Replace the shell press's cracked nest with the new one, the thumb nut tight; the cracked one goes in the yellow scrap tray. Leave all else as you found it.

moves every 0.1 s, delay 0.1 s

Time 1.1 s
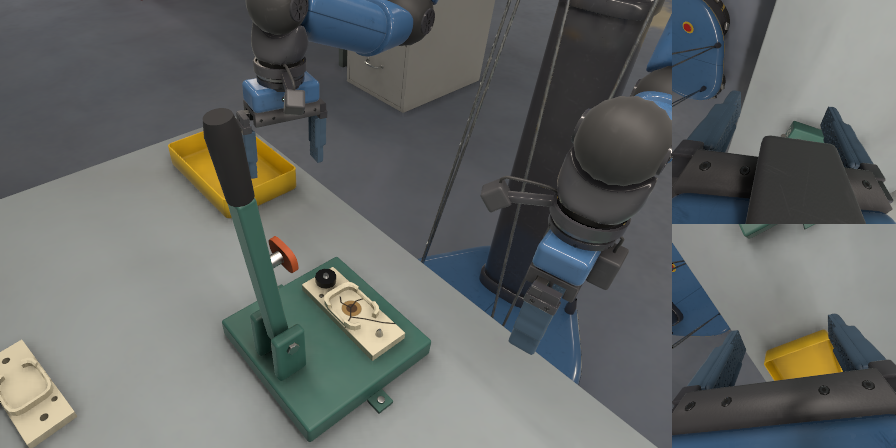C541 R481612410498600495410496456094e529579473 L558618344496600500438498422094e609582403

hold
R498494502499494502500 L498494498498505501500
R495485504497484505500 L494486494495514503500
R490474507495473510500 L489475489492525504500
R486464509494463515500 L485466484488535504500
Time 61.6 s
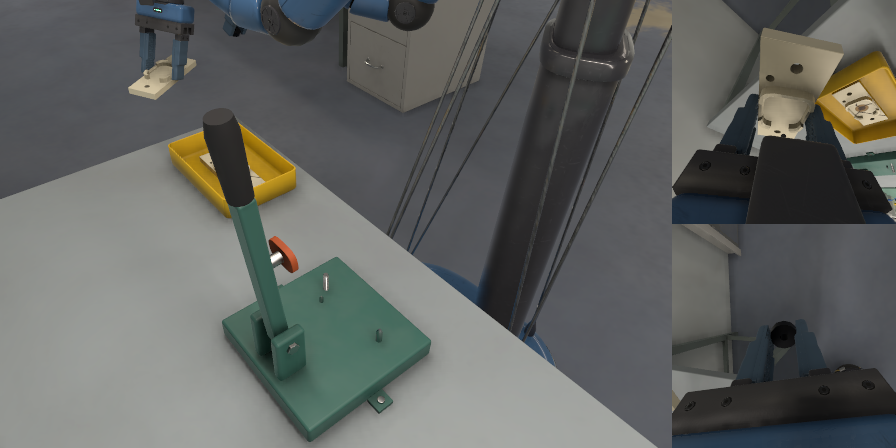C541 R441616550458590514564519575027e538590519 L416613488483593467594505465055e484570451

L501497510498508497500
L501498504499503499500
hold
hold
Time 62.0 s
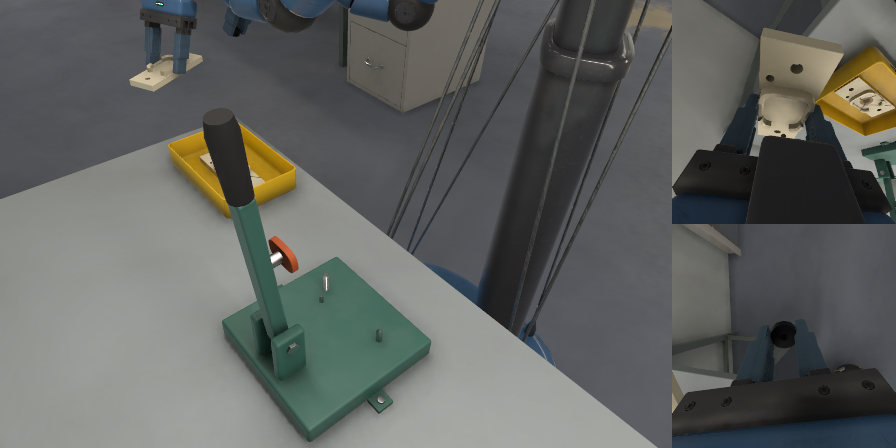C541 R441616550458590514564519575027e538590519 L417613491484593466590500456055e483567455

L500499500
hold
B499499505
B496498512
B493497521
B491497530
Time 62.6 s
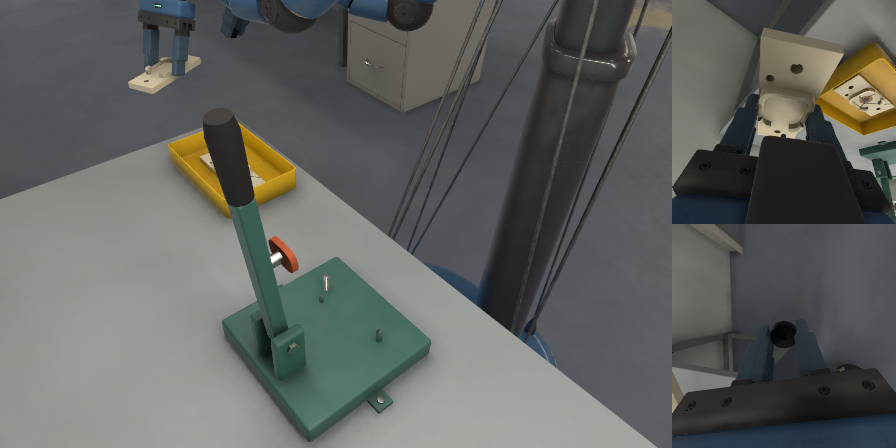C541 R440616547458590512562519576027e537590518 L417613488485593466591500458055e483566454

B489496539
B487494546
B485493553
B483492560
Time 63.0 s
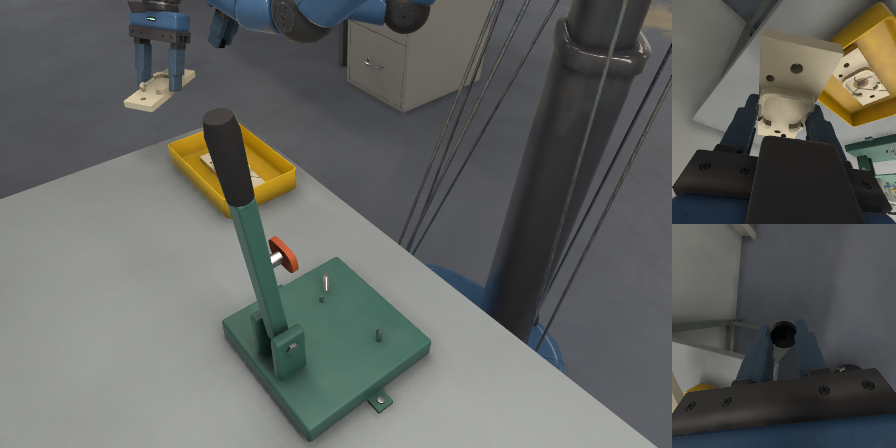C541 R435616531456590507552519583027e535590515 L419613469489593464595500470055e489566445

B482491565
B481490570
B479490574
B478489578
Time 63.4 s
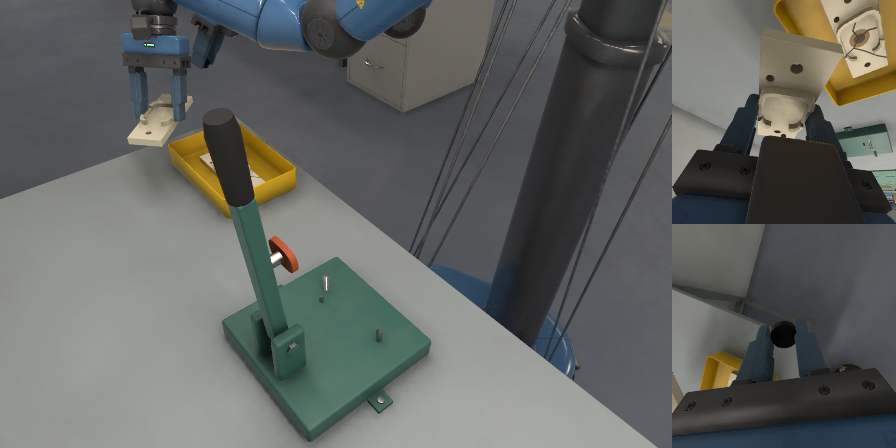C541 R430616504456590498534519592027e532590509 L428613440496593462600500490055e500566431

B478489580
B478489581
B477489581
B477488580
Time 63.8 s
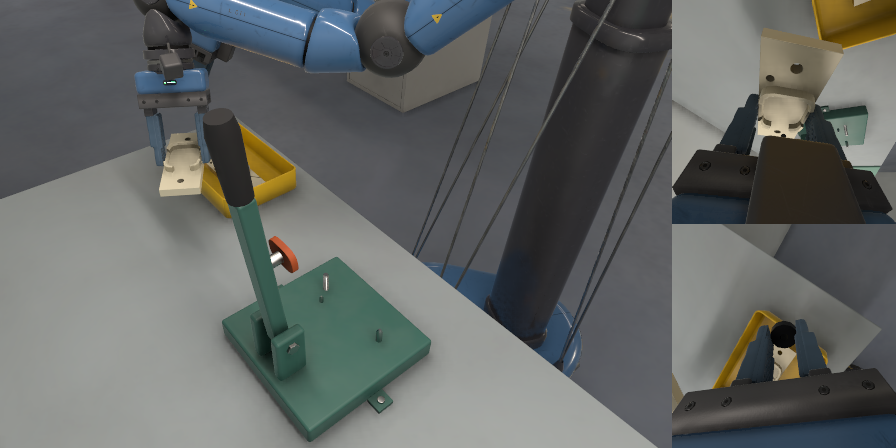C541 R433616471458590488510518598027e530590501 L446613408506593463599500515055e518566417

B478489579
B479490576
B480490572
B481490568
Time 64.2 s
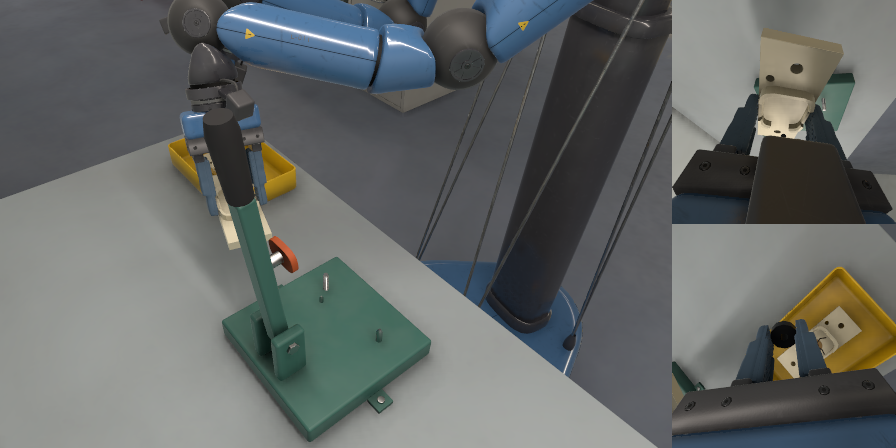C541 R443616440462590478487519597027e530590492 L470613383514593465593500538055e538566409

B483492562
B485493556
B486494549
B488494543
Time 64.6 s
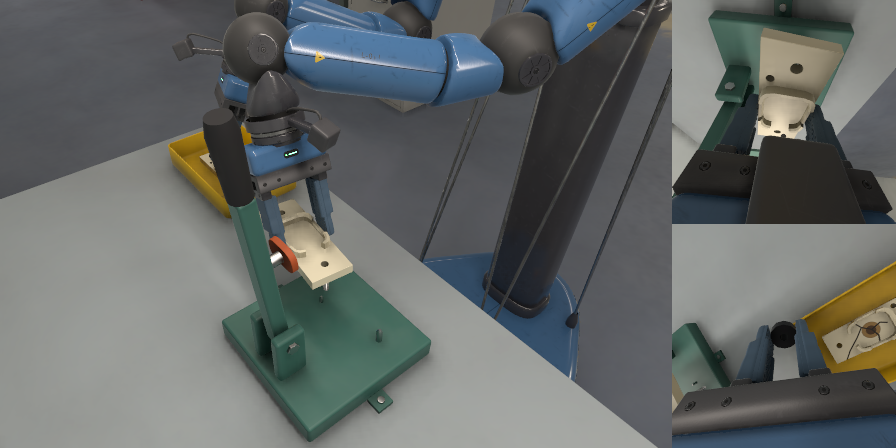C541 R455616419467590471469519593027e531590486 L492613368520593468584500554055e556566405

B490496534
B493497525
B495498517
B498499509
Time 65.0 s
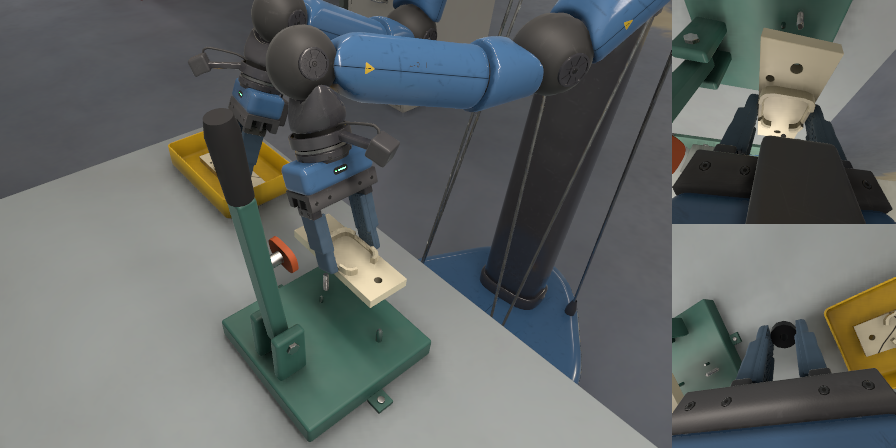C541 R463616409469590468460519590027e533590482 L505613361523593470578500562055e566566405

hold
hold
hold
hold
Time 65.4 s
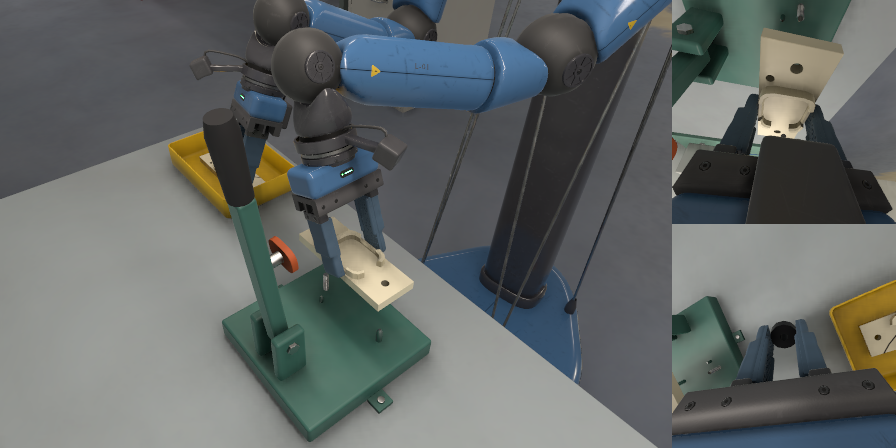C541 R464616408470590468460519590027e533590482 L506613361524593471578500563055e567566405

hold
L500507501
L500517501
L500524502
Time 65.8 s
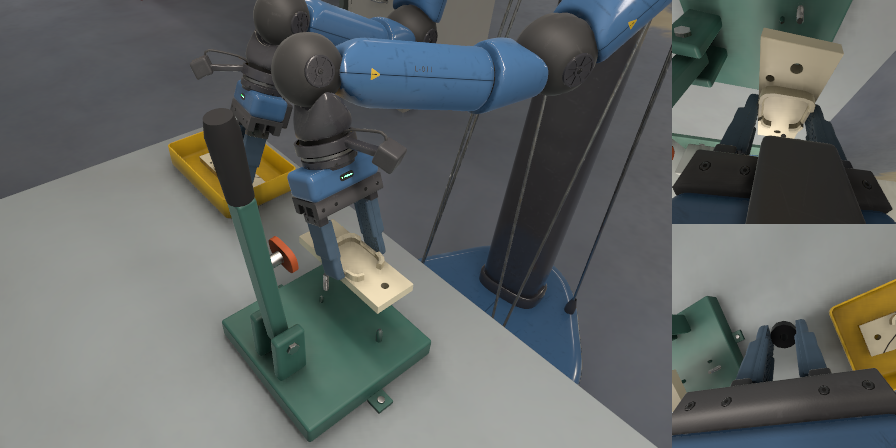C541 R464616408470590468460519590027e533590482 L506615361524593471578500563055e567566405

L499526502
L499522501
L500515501
L500508501
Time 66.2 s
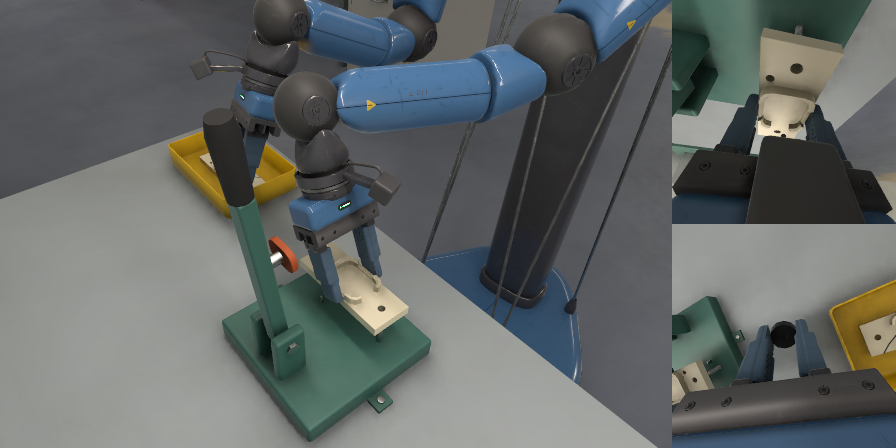C541 R464616408470590468460519590027e533590482 L506625361524593471578500563055e567567405

L500505500500501500500
hold
hold
hold
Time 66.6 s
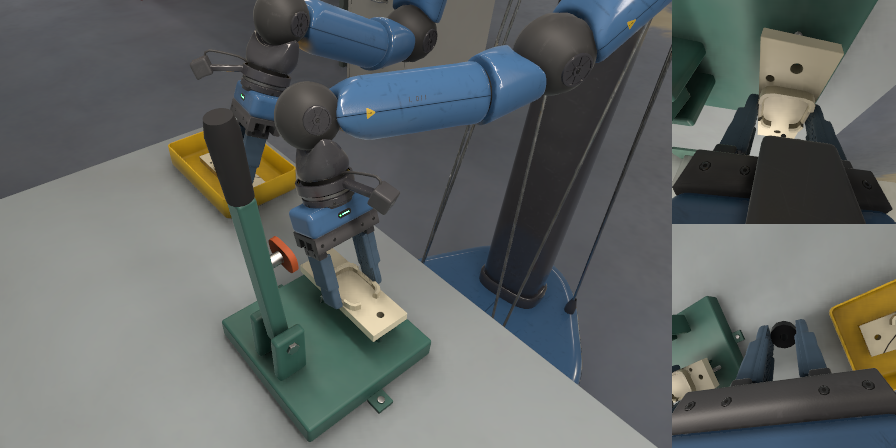C541 R464616408470590468460519590027e533590482 L506628361524593470578500562055e567566405

hold
L501503501501500500500
L501506501
L500508500
L500510500
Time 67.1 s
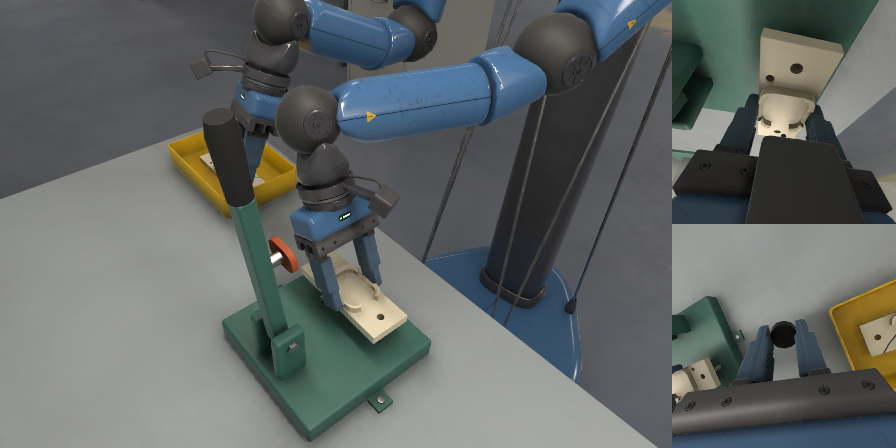C541 R464616408470590468460519590027e533590482 L506629361524593471578499562055e567566405

L500512500
L501513501
L500512501500500501500
L500510500
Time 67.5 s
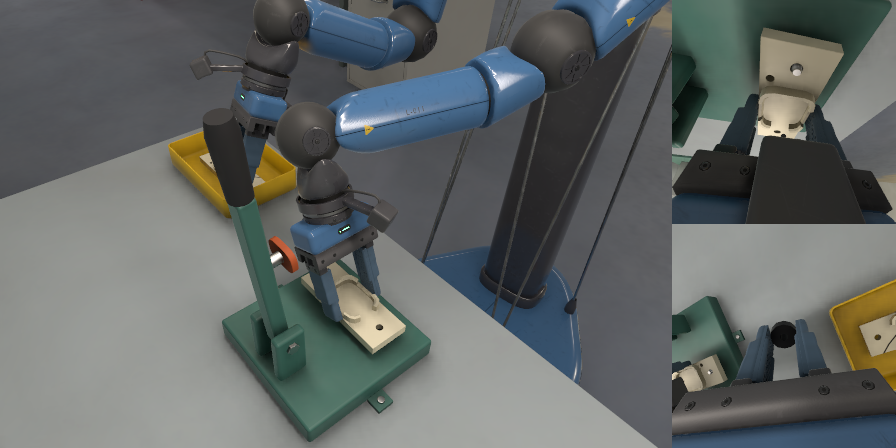C541 R464616408470590468460519590027e533590482 L506635361524593471578499562055e566565405

L500505500
hold
hold
hold
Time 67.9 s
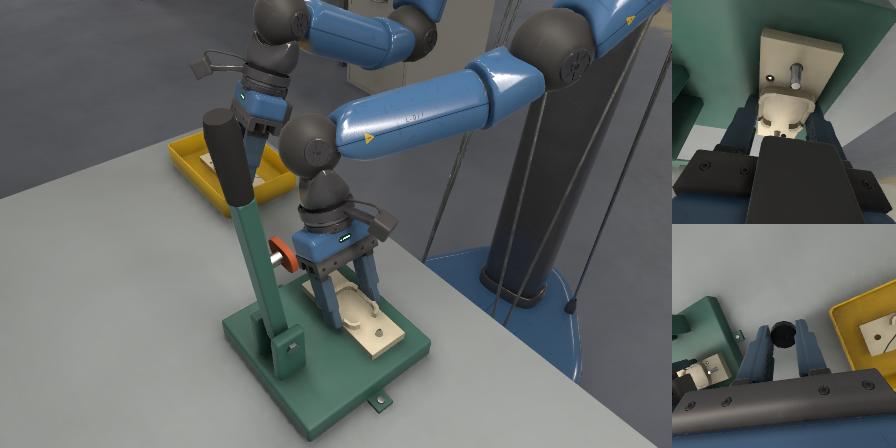C541 R464616408470590468460519590027e533590482 L506637361523593471578500562055e566565404

L500500501500500500517
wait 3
L500500500
hold
L501494500
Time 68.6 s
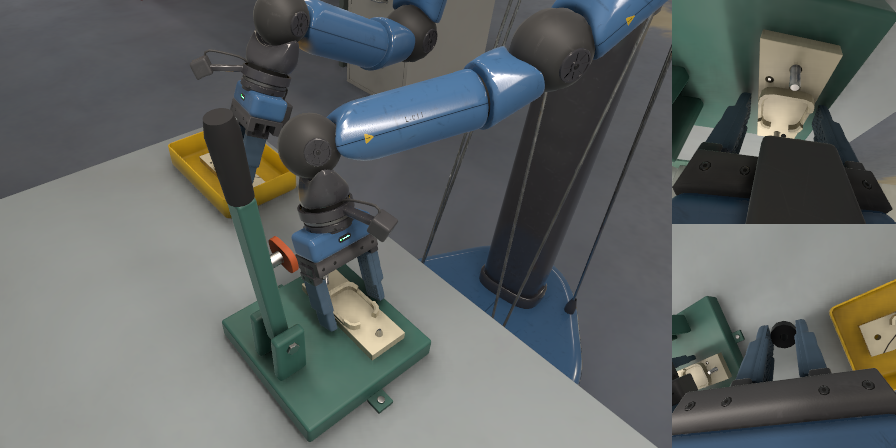C541 R464616408470590468460519590027e533590482 L506638361523593471578500562072e566565404

L501485500
R504500496502498500500 L502475499500499501500
R511502490504495499500 L507466498500499503500
R518503481507492498500 L515468496500498508500
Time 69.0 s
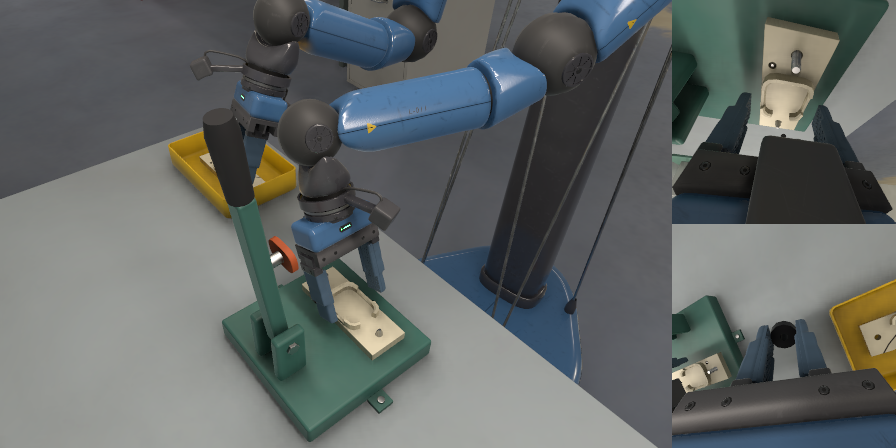C541 R464616407470590468459518589027e533590481 L506631361523593472578500563072e568567405

R525505474511489497500 L525480494500497512500
R530505469512486496500 L531488492500497515500
R533506466513484494500 L533490491500497516500
R534506465513483493500 L534491492500496517500
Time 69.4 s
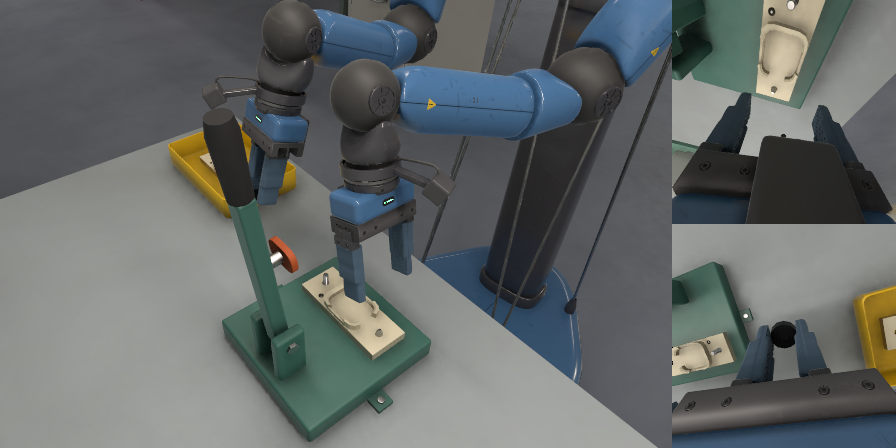C541 R474618397479595478445507583027e531587472 L515621359508596472575513565072e583580407

R534506465512483493500 L534491492501496517500
R533506466510484493500 L533490492501496516500
R531506467509484493500 L531490492501496516500
R526508473508487494500 L527491494501497514500
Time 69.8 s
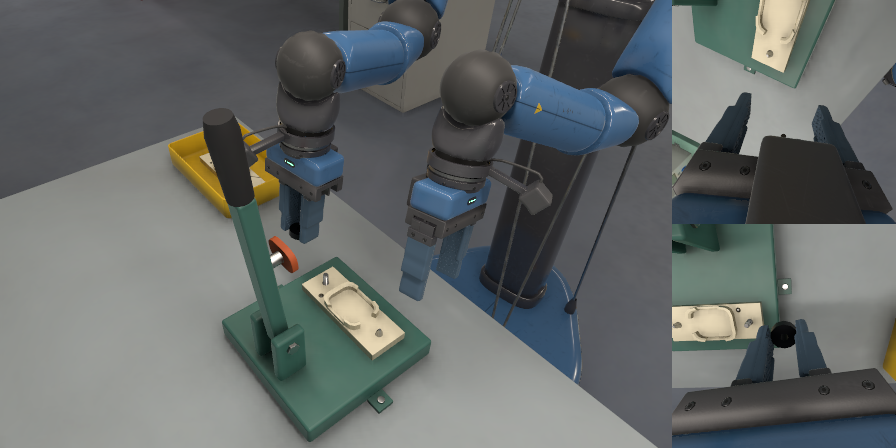C541 R489622381493599492426500568027e529578456 L530617355485595473565531569072e603589410

R515511485504492496500 L520494496501498510500
R506512494501497498500 L513496497501499506500
R502510499500499499500 L508497498500499503500
R500505500 L504498500500499502500
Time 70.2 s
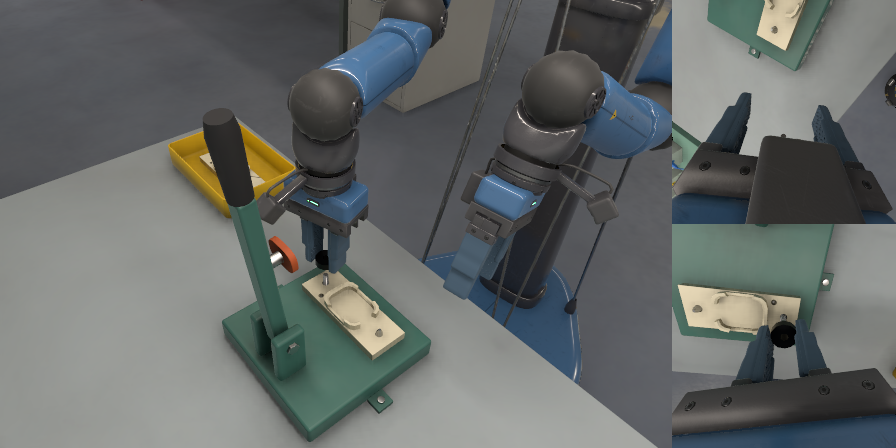C541 R497626373500600500418500557027e529571447 L539614353470592474557539572072e614593414

hold
R500500500
hold
hold
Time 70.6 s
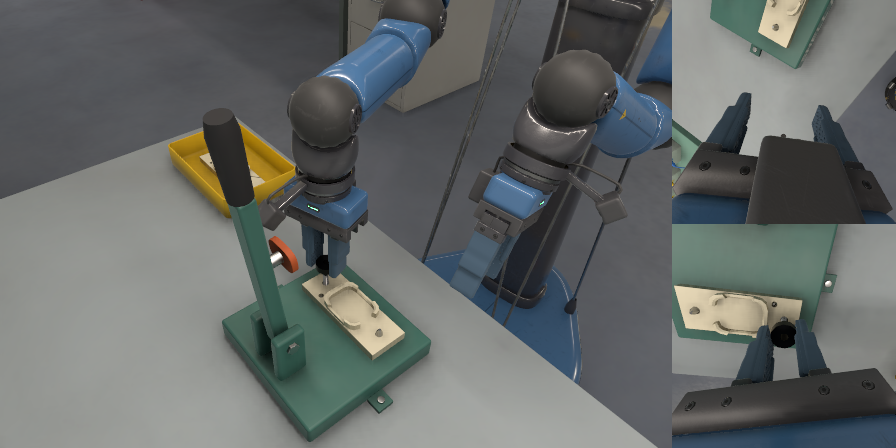C541 R497628373500600500418500557027e529571447 L540613353469591473556540573072e615593415

R499501500500500500490 L500500500
R499503499
R499505499
R500507500
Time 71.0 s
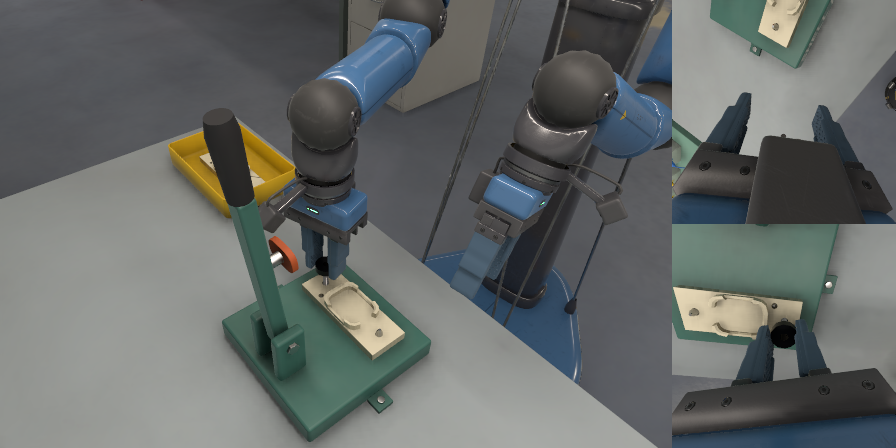C541 R496629373500600500418500557027e528571446 L540613353469591473556540573072e615593415

R501508501
R501509501
R500507500
R500504500500504500500
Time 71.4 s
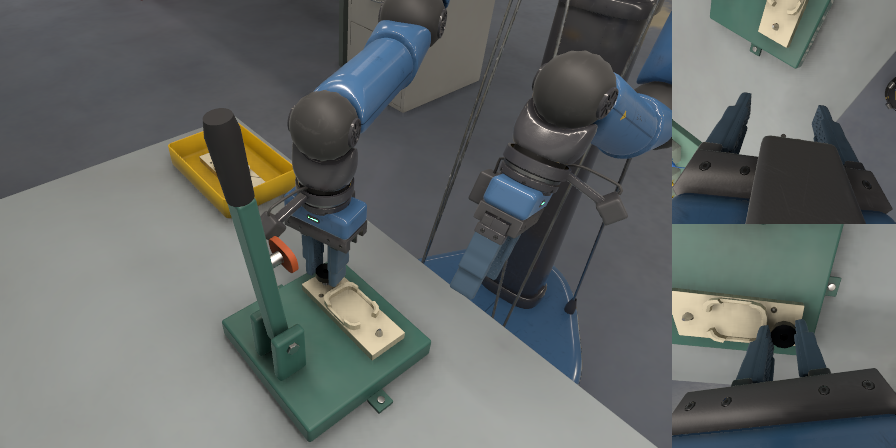C541 R496632373500600500418500557027e528571446 L540614353469591473556540573072e615593415

R500502500500523500500
R500501500500543500500
R500501500500552500500
R500501500500554500500
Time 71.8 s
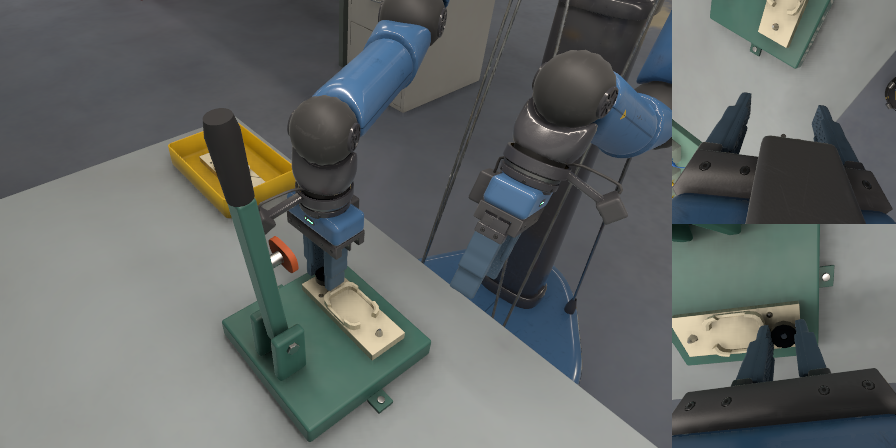C541 R496633373500600500441500580027e528570446 L540613353469591473556540573072e615593415

R500501500500554500500
R500501500500555500500
R500501500500555500500
R500501499500554500500
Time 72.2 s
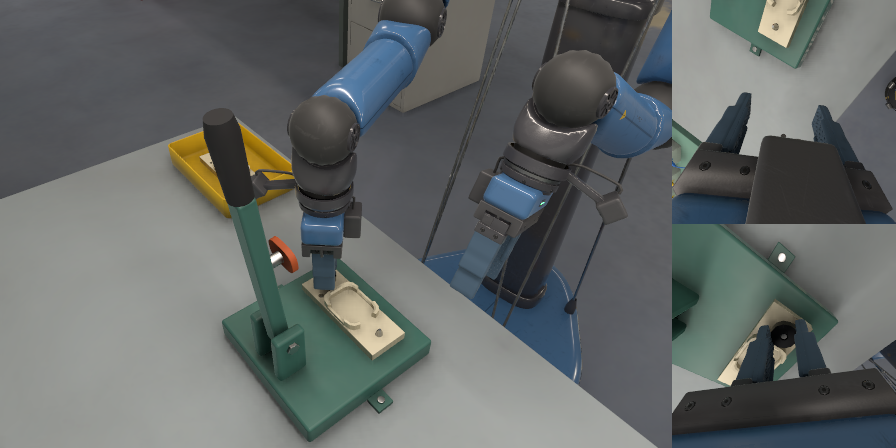C541 R496633373500600500518500598027e528570446 L540613353469591473556540573072e615593415

R500501499500554500500
R500501499500554500500
R500501499500555500500
R500501499500554500500
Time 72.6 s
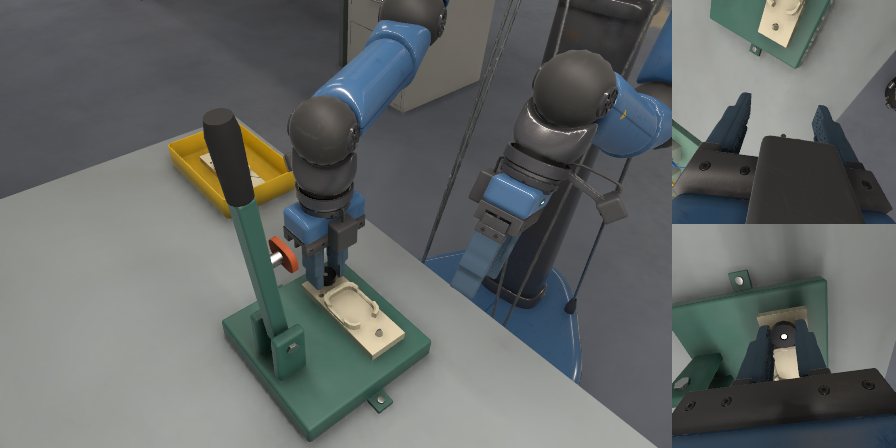C541 R496633373500600500584500554027e528570446 L540613353469591473556540573072e615593415

R500501499500554500500
R500501499500555500500
R500501499500555500500
R500501499500554500500
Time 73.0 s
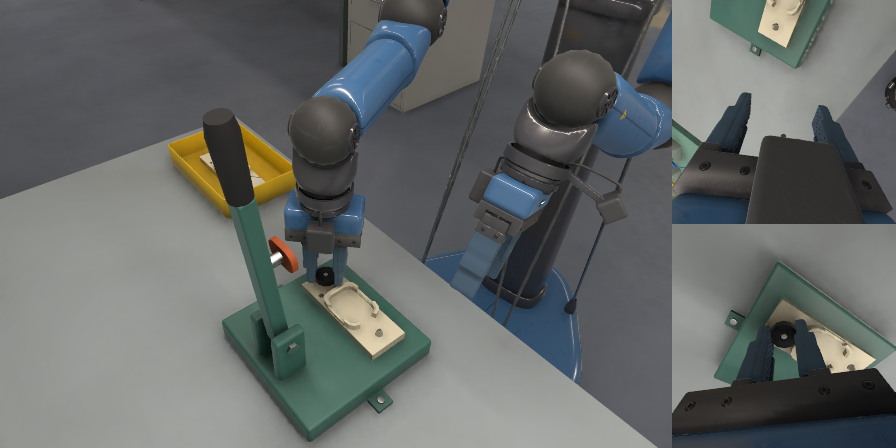C541 R496633373500600500597500476027e528570446 L540613353469591473556540573072e615593415

R500501499500554500500
R499501499500554500500
R499501499500555500500
R499501499500555500500
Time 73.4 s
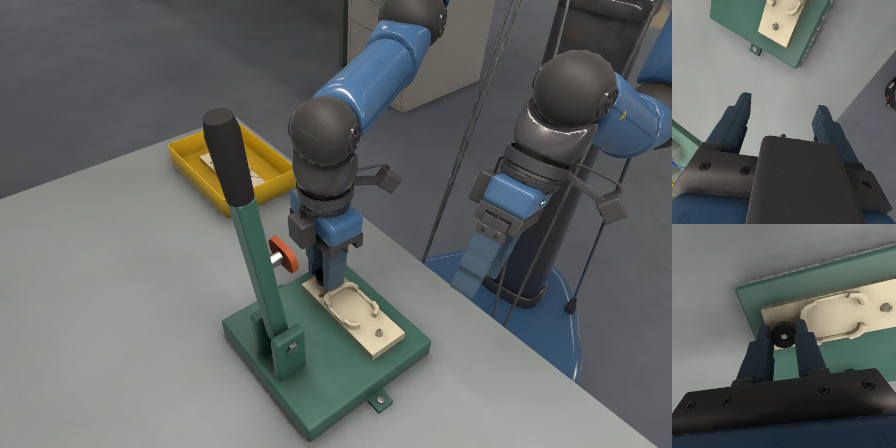C541 R496633373500600500540500408027e528570446 L540613353469591473556540573072e615593415

R499501499500554500500
R499501499500554500500
R499501499500554500500
R499501500500554500500
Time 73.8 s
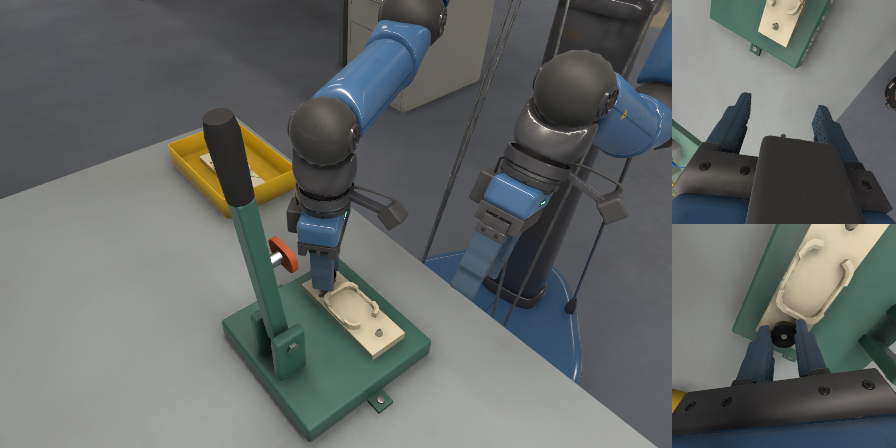C541 R496633373500600500470500405027e528570446 L540613353469591473556540573072e615593415

R500501500500554500500
R500501500500555500500
R500501500500554500500
R500501500500550500500
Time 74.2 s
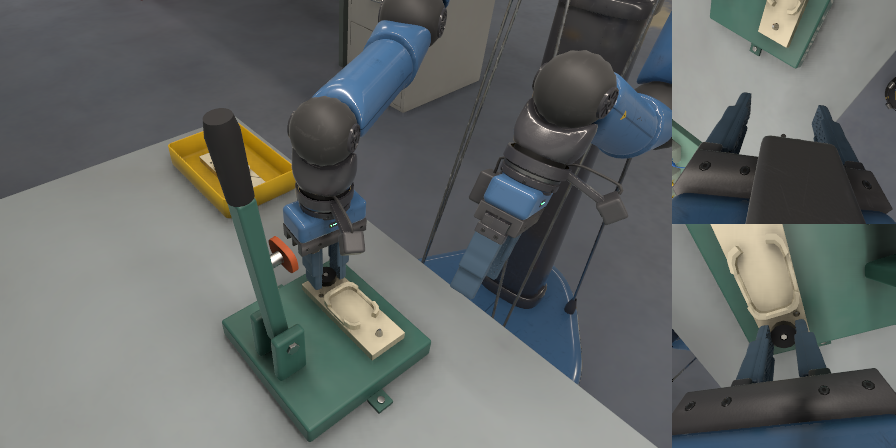C541 R496633373500600500410500457027e528570446 L540613353469591473556540573072e615593415

R500501500500532500500
hold
hold
R500501500500500500500
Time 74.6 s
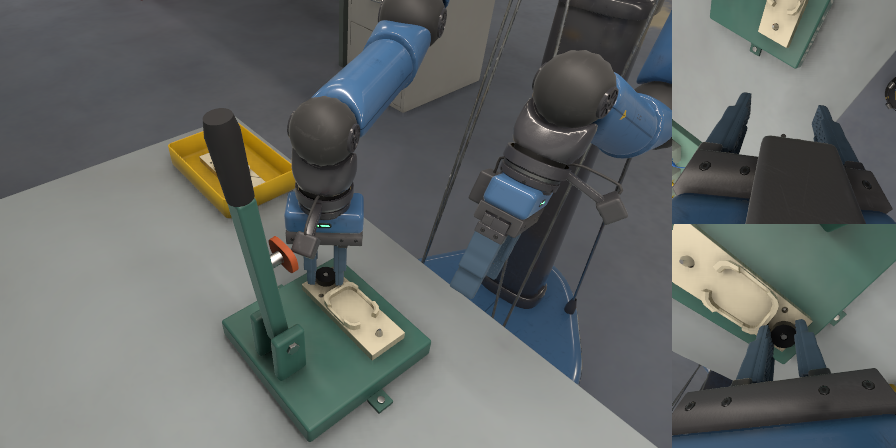C541 R496633373500600500400500504027e528570446 L540613353469591473556540573072e615593415

hold
R500501500500499500510
hold
hold
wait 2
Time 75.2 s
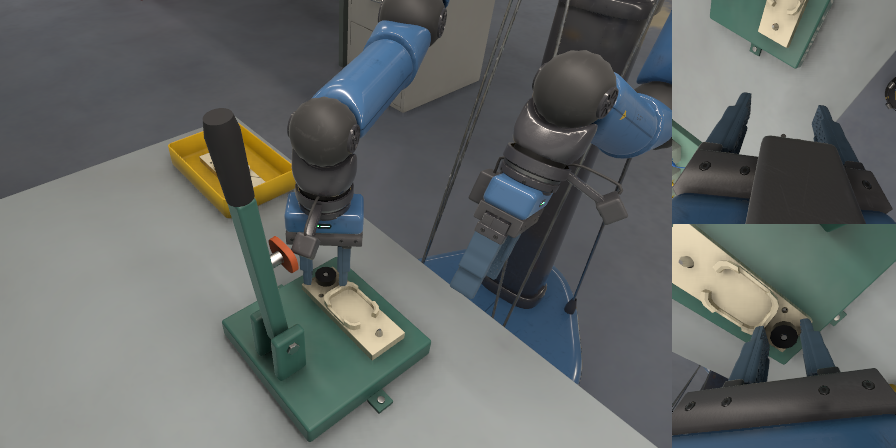C541 R496634373500600500400500504037e528570446 L540614353469591473556540573072e615593415

R500500500500500500500
R500499500500497500500
R500499500500478500500
R500500500500458500500
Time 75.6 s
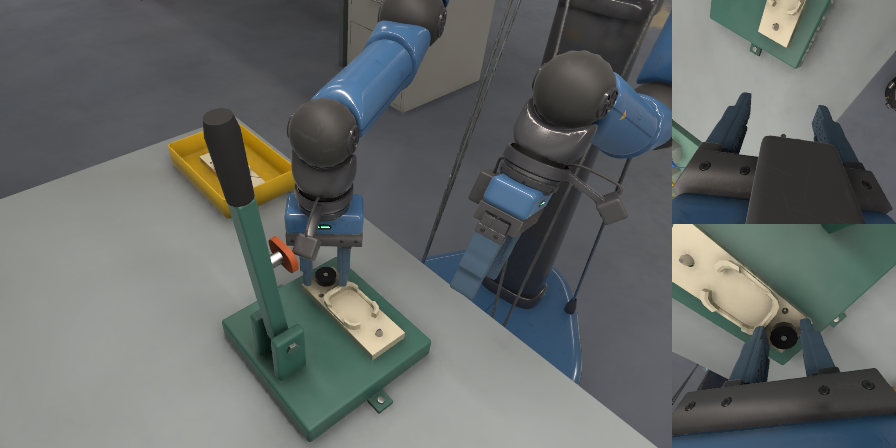C541 R496634373500600500400500498037e528570446 L540613353469591473556540573072e615593415

R500500500500450500500
R500499500500449500500
R500499501500448500500
R500500501500448500500
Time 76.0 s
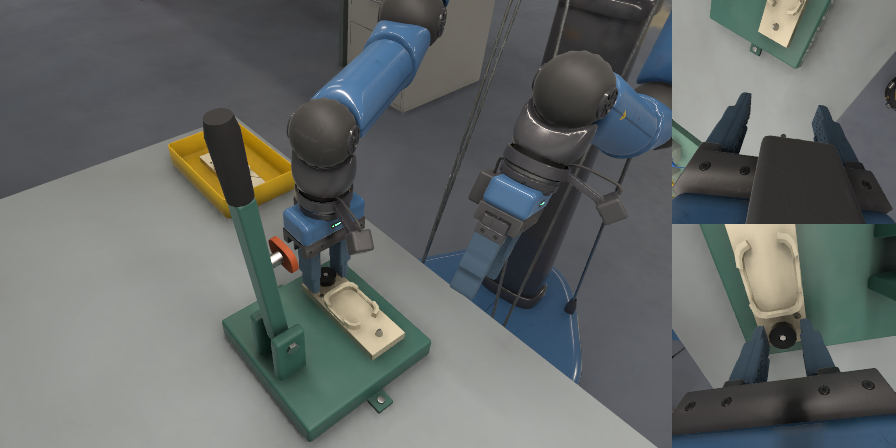C541 R496634373500600500428500431037e528570446 L540614353469591473556540573072e615593415

R500500500500448500500
R500499500500448500500
R501499500500448500500
R501500500500448500500
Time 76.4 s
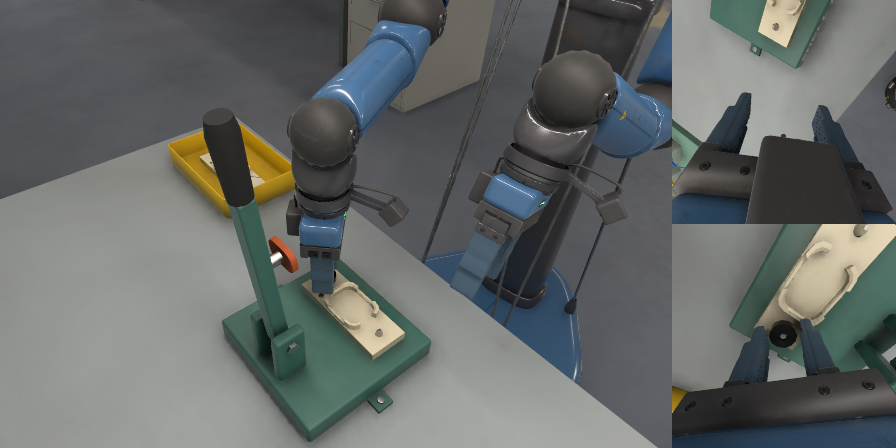C541 R496633373500600500498500400037e528570446 L540613353469591473556540573072e615593415

R500500500500448500500
R500500500500449500500
R500499500500448500500
R500499500500448500500
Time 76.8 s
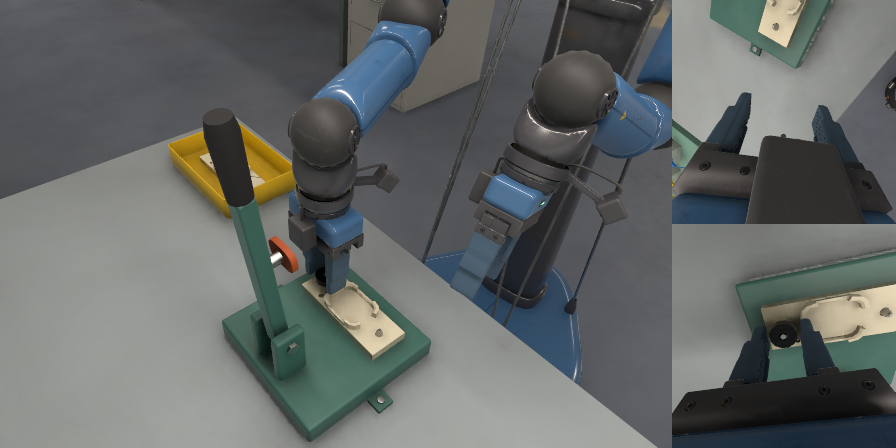C541 R496634373500600500569500428037e528570446 L540613353469591473556540573072e615593415

R500499501500448500500
R500500501500448500500
R500500500500448500500
R500500500500448500500
